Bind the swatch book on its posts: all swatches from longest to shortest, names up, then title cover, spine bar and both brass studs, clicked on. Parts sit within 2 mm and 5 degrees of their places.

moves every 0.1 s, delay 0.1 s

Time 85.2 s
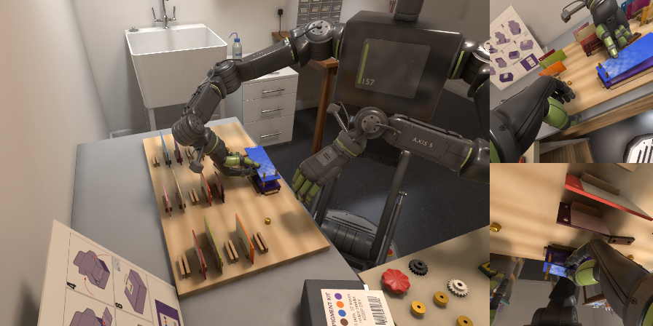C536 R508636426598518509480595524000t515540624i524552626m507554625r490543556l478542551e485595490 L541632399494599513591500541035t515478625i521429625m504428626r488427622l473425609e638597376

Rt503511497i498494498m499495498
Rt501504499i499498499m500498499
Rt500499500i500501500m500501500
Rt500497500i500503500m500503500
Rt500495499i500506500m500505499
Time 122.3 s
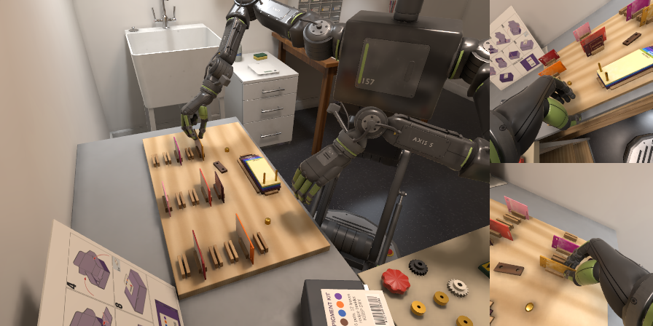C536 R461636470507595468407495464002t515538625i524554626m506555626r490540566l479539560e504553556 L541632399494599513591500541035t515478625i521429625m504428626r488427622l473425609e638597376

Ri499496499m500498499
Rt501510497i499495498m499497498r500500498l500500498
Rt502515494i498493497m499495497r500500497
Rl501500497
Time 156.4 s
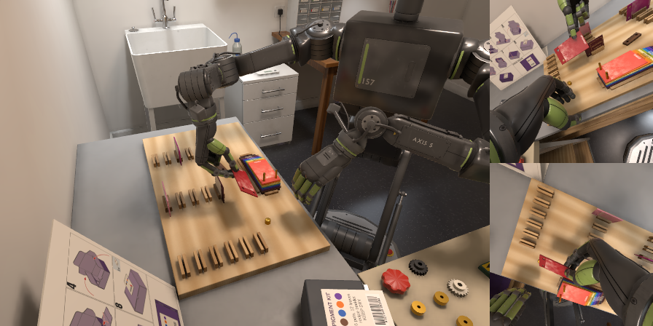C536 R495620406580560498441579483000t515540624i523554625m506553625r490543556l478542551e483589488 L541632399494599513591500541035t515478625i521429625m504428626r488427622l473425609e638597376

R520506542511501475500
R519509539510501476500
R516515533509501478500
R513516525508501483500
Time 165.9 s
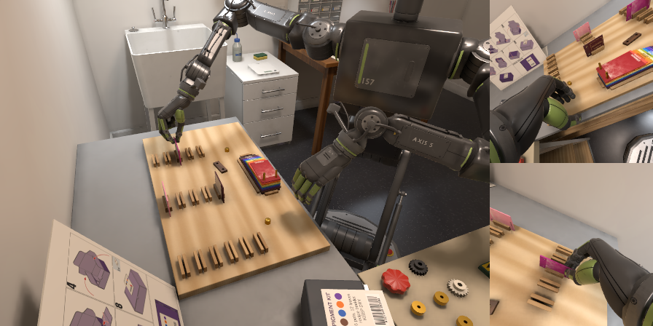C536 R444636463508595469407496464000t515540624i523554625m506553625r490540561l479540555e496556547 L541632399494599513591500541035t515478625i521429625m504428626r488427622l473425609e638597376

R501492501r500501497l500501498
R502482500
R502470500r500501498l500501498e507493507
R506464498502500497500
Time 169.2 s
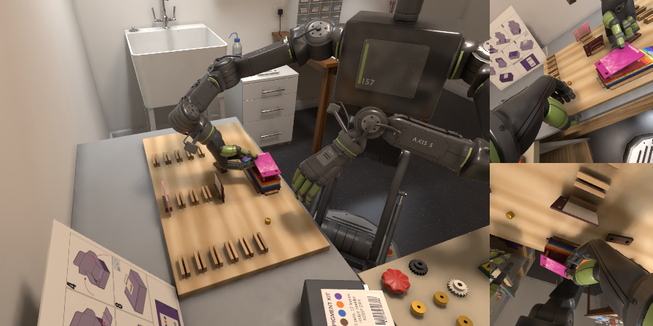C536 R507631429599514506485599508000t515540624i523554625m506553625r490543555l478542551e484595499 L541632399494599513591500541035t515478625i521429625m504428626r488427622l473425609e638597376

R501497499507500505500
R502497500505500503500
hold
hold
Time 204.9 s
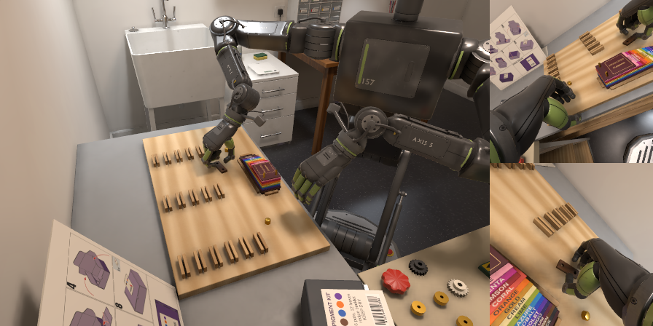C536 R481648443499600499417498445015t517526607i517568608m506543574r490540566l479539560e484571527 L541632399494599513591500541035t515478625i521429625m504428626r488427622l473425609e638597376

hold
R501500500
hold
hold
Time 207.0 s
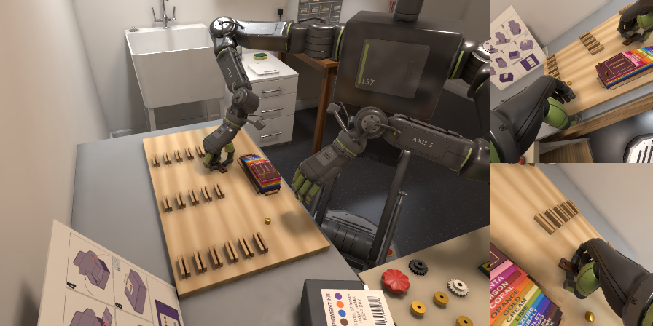C536 R481649443499600498417498445007t518531606i518562608m506544566r491540559l479539553e484571527 L541632399494599513591500541035t515478625i521429625m504428626r488427622l473425609e638597376

R505471498500496500500
R508459495500493500500i501493496m500501498r499501499l500501499
R513454492500489500500
R517457490501485500500
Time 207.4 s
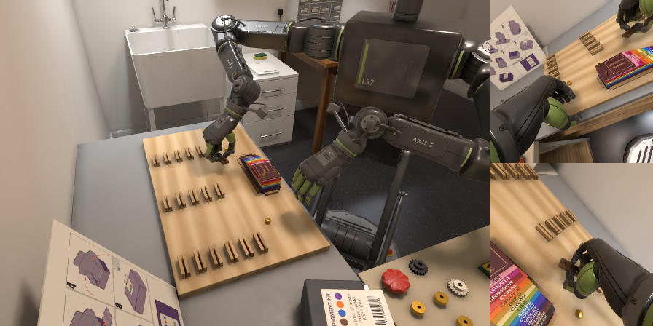C536 R483636441499600498421498439007t518531606i518562608m506544563r490541557l479541552e486569531 L541632399494599513591500541035t515478625i521429625m504428626r488427622l473425609e638597376

R520470487501481500500r500501499l500501499
R522485485500476500500
R523495483500474500500
R524498483500473500500
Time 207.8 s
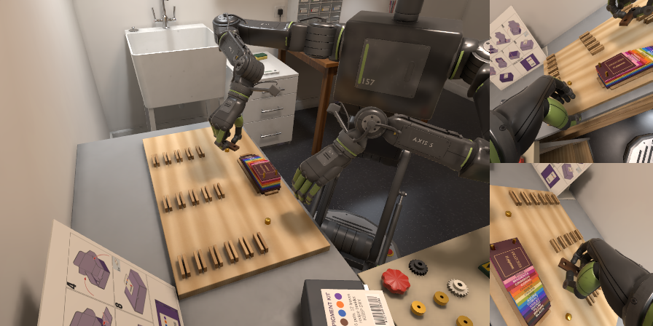C536 R492625436499600499443499418007t518531607i518562608m506545563r490542556l478542551e485568530 L541632399494599513591500541035t515478625i521429625m504428626r488427622l473425609e638597376

R525499483499473499500
R525499483499472499500e496494488 Le500500500
R525499483500472500500
R524498483500473500500
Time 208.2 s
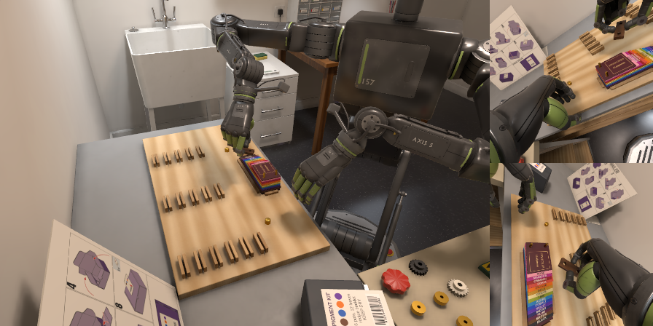C536 R502625428500600499481499402007t518531607i518562608m506545563r490542556l478542551e483566524 L541632399494599513591500541035t515478625i521429625m504428626r488427622l473425609e638597376

R525500484500473500500
R524501484499474500500
R524505484499477500500
R522509485500481500500
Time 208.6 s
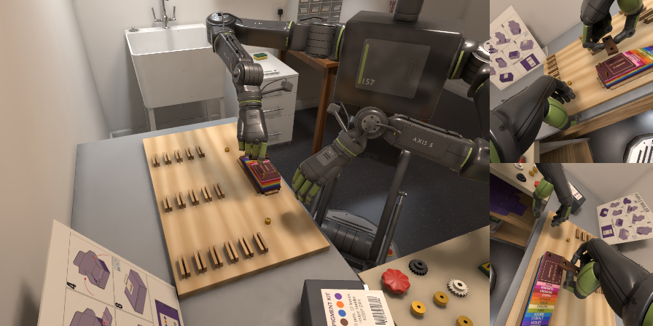C536 R512626421500600499520499402007t518531607i518562608m506545563r490542556l478542551e481564514 L541632399494599513591500541035t515478625i521429625m504428626r488427622l473425609e638597376

R517510489500487500500
R512508493500493500500
R507504497
R503500500499499500500
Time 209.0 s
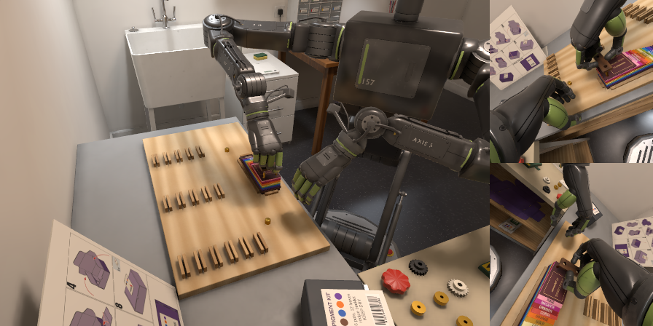C536 R518630416500600500536500407007t518531607i518562608m506545563r490542556l478542551e480565507 L541632399494599513591500541035t515478625i521429625m504428626r488427622l473425609e638597376

hold
hold
R501499500
R500500500502501500500
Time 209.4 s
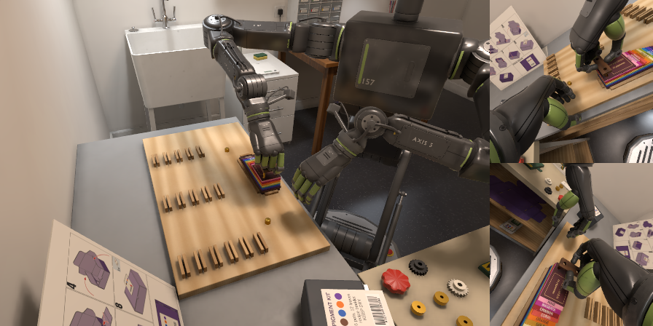C536 R518630416500600499537499407007t518531607i518562608m506545563r490542556l478542551e480565507 L541632399494599513591500541035t515478625i521429625m504428626r488427622l473425609e638597376

R499502501504501499500
R500503501
R500504501503500500500
R500504501
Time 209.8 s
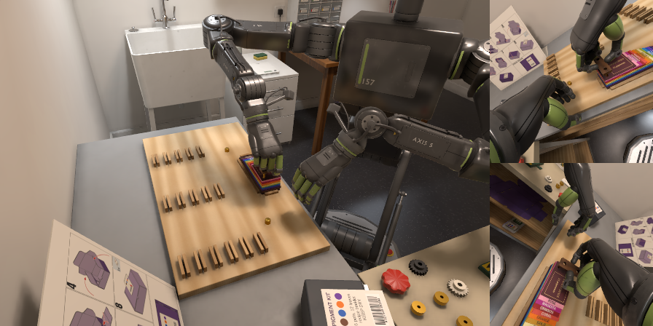C536 R518632417501600503536502407007t518531607i518562608m506545563r490542556l478542551e480565505 L541632399494599513591500541035t515478625i521429625m504428626r488427622l473425609e638597376

R501504501
R502504501
R502505500
R501505500
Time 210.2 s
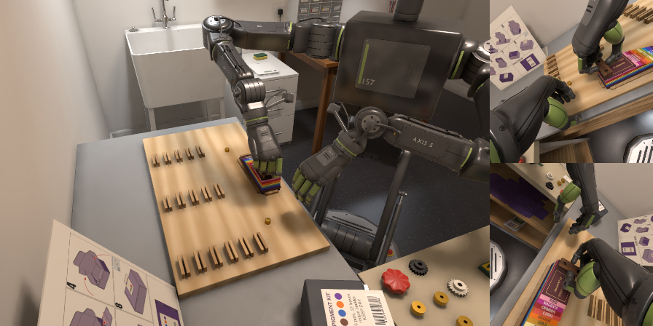C536 R518634417501600504536504407007t518531607i518562608m506545563r490542556l478542551e480565505 L541632399494599513591500541035t515478625i521429625m504428626r488427622l473425609e638597376

R501504500
R501503501
R501503501
hold
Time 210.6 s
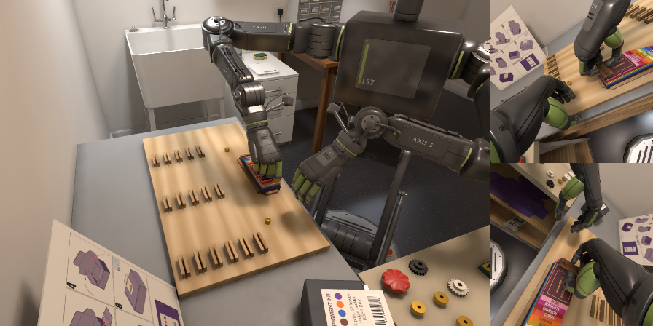C536 R517636417501600504536504407007t518531607i518562608m506545563r490542556l478542551e480566504 L541632399494599513591500541035t515478625i521429625m504428626r488427622l473425609e638597376

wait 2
Rt500502499i501496498
Rt500499500i500499500
Rt500498500i500502500
Rt499496500i499505500
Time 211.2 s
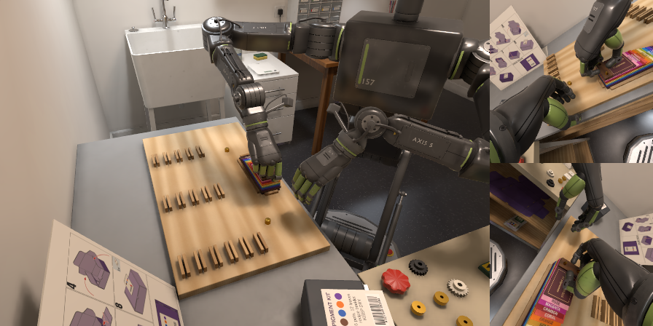C536 R517636417501600504536504407008t518530607i518562608m506545563r490542556l478542551e480566504 L541632399494599513591500541035t515478625i521429625m504428626r488427622l473425609e638597376

Rt500496500
R502499500t500498500m500500502r500499502l500499501
Rm500499506r500497503l501497503
Rr500499506l500499504
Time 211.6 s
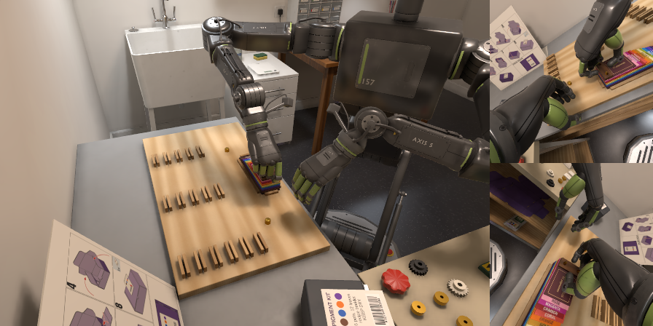C536 R517637417501600504536504407014t518527607i517567608m506544564r490542557l478541551e480566504 L541632399494599513591500541035t515478625i521429625m504428626r488427622l473425609e638597376

Rm500500506r500499504l500499503
R501498501m500500506l500500505
R500494502r500501504
R499488504500501500500m500500503l501500504
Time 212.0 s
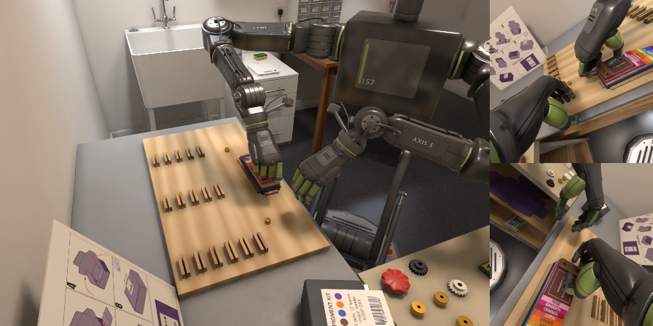C536 R517636417501600504536504407013t518527607i517567608m506544572r490540562l478539556e480566505 L541632399494599513591500541035t515478625i521429625m504428626r488427622l473425609e638597376

R494485512500504500500r500501503
R486484525499508500500r500500502
R478487537498512501500r500499501
R472492548499515501500
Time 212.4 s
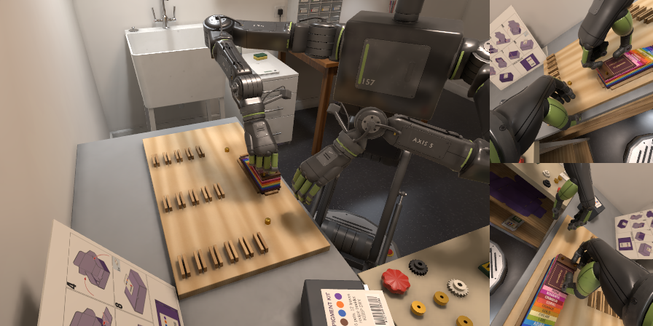C536 R513630424501600503528503404013t518527607i517567608m506544574r490541565l479540559e482567520 L541632399494599513591500541035t515478625i521429625m504428626r488427622l473425609e638597376

R469495552499517501500
R468495553499517501500
R468496552499516501500e540518561
R470499549499515500500e542519553
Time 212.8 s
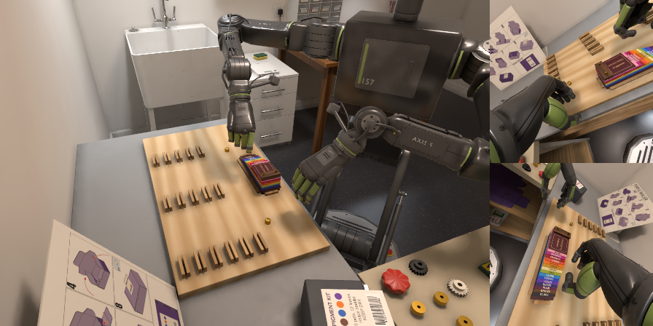C536 R498629447500600500503500400013t518527607i517567608m506544574r490540566l479539559e496573549 L541632399494599513591500541035t515478625i521429625m504428626r488427622l473425609e638597376

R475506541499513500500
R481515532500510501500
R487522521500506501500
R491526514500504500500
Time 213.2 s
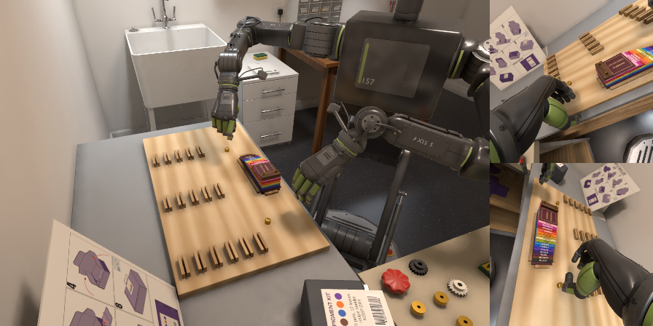C536 R488633463500600499486499401013t518527607i517567608m506544574r490540566l479539559e508577561 L541632399494599513591500541035t515478625i521429625m504428626r488427622l473425609e638596376

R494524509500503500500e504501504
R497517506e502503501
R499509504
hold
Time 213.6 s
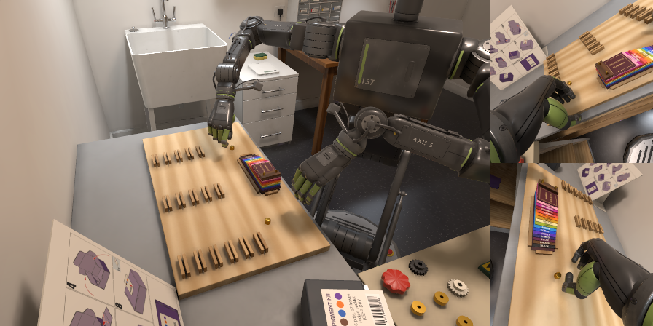C536 R485642466500600499483499402013t518527607i517567608m506544574r490540566l479539559e509577562 L541632399494599513591500541035t515478625i521429625m504428626r488427622l473425609e638597376

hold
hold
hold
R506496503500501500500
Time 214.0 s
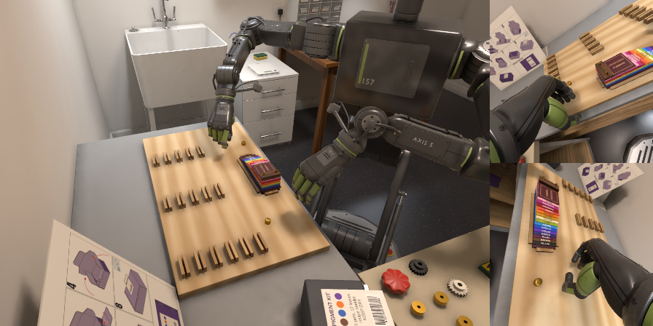C536 R485643467500600499483499402013t518527607i517567608m506544574r490540566l479539559e509577562 L541632399494599513591500541035t515478625i521429625m504428626r488427622l473425609e638597376

R512493507501502501500
R519492513501503501500
R524493517501503500500e526502518
R524498517500503500500e528504517
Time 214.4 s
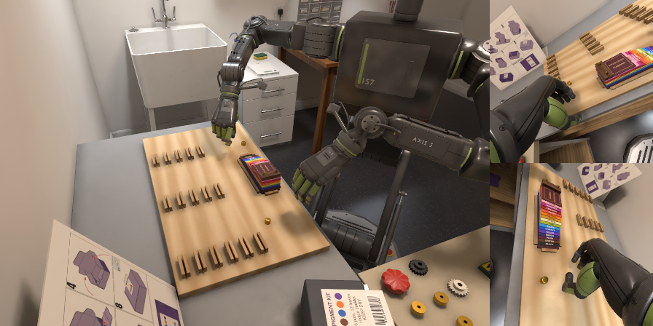C536 R491641471499600500479499402013t518527607i517567608m506544574r490540566l479539559e517577567 L541632399494599513591500541035t515478625i521429625m504428626r488427622l473425609e638597376

R520503514
R514506510500501500500
R508505506
R504502502
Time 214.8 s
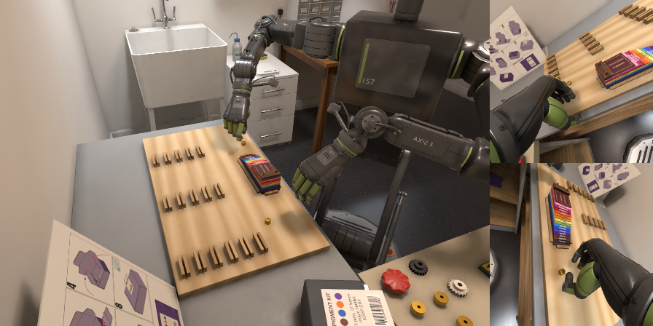C536 R498642477499600500477499403013t518527607i517567608m506544574r490540566l479539559e524578571 L541632399494599513591500541035t515478625i521429625m504428626r488427622l473425609e638597376

hold
R501500499
hold
hold
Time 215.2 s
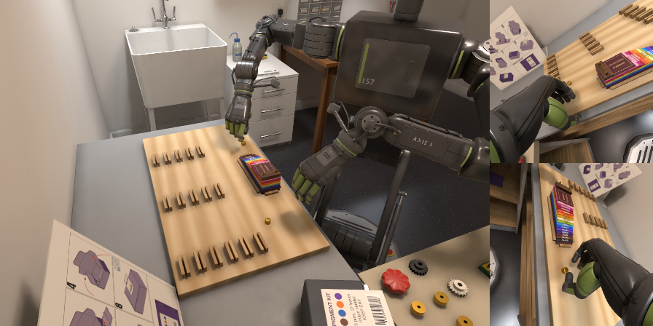C536 R498643477499600500477499403013t518527607i517567608m506544574r490540566l479539559e524578571 L541632399494599513591500541035t515478625i521429625m504428626r488427622l473425609e638597376

R501502500
R501507500
R500511500
R500513500
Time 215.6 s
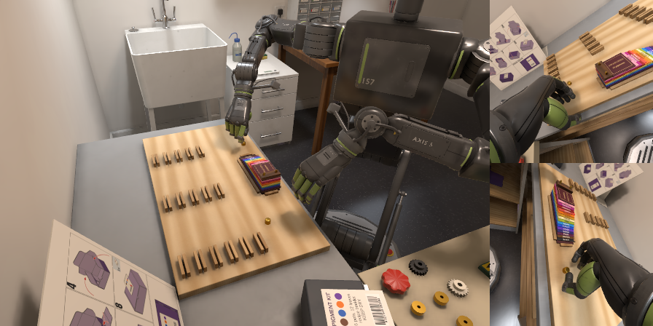C536 R498645477499600500477499403013t518527607i517567608m506544574r490540566l479539559e523578571 L541632399494599513591500541035t515478625i521429625m504428626r488427622l473425609e638597376

R500511500
R501507500
R501503500
hold
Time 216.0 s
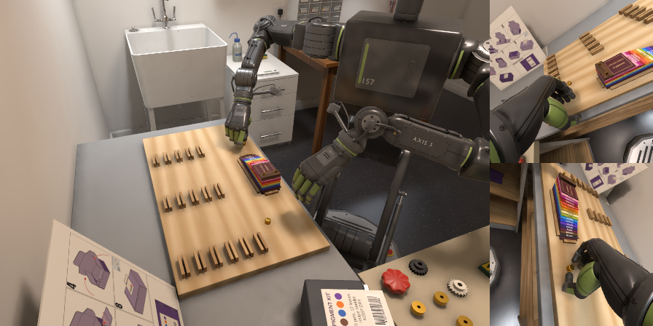C536 R498650477499600500477499403013t518527607i517567608m506544574r490540566l479539559e522578570 L541632399494599513591500541035t515478625i521429625m504428626r488427622l473425609e638597376

hold
Rt500505500i501495500
hold
Ri501495500
Rt500502500i500495500
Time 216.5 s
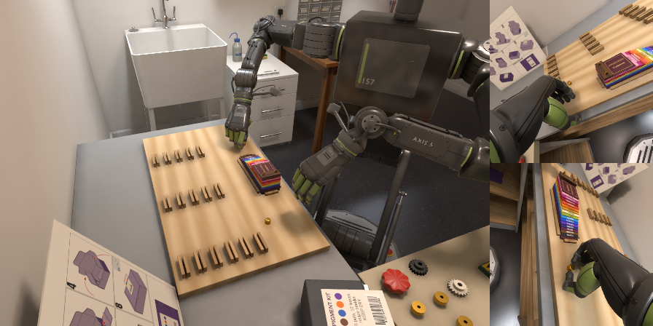C536 R498650477499600500477499403007t518531607i518563608m506544574r490540566l479539559e522578570 L541632399494599513591500541035t515478625i521429625m504428626r488427622l473425609e638597376

Ri500495500
Rt500502500i500495500
Rt500500499i500498499
Rt500505497i501495496m500500498r500500498l500500499
